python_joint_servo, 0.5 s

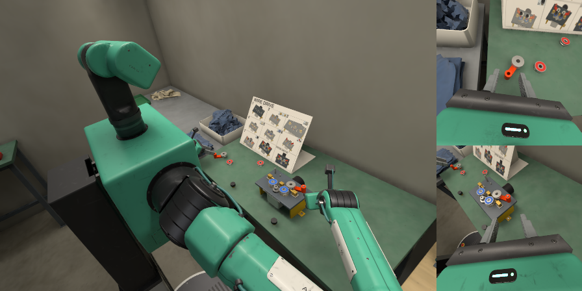R joints 33 72 -53 127 -106 37 -10, 493 -223 197, 41 62 -66, 83 -56 0, 50. L joints -37 58 8 116 -144 26 19, 457 467 60, 74 -13 -65, -17 -99 0, 44. Torso joints 778. Base. Camera -4 -575 851, 37 74 -56, 82 -54 -18
right.servo_j([0.575, 1.253, -0.920, 2.212, -1.846, 0.646, -0.170])
right.gripper.move(0.050)
left.servo_j([-0.647, 1.017, 0.136, 2.023, -2.505, 0.457, 0.340])
left.gripper.move(0.044)
torso.move(0.778)
base.move(0.000, 0.000, 0.000)

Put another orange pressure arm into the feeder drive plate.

right.servo_j([0.576, 1.253, -0.919, 2.213, -1.845, 0.647, -0.170])
left.servo_j([-0.579, 1.012, 0.066, 1.984, -2.527, 0.450, 0.349])
